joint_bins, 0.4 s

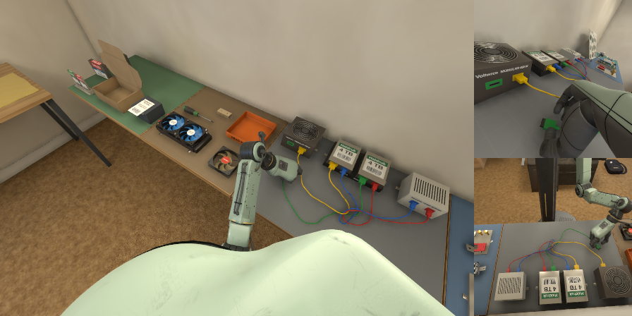R joints 53 13 105 -41 -101 85, 289 -501 18, 12 -26 -96, -84 -55 4, 20, tips 23 29 129, 23 83 131, 8 53 89, -14 48 80. Torso joints 571. Base. Head -42 54. Camera 85 -49 743, 44 -39 -81, -66 -75 0

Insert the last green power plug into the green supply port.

133 117 134 138 146 113 43 128 128 128 128 128 128 128 128 128 128 128 128 128 128 128 128 128 128
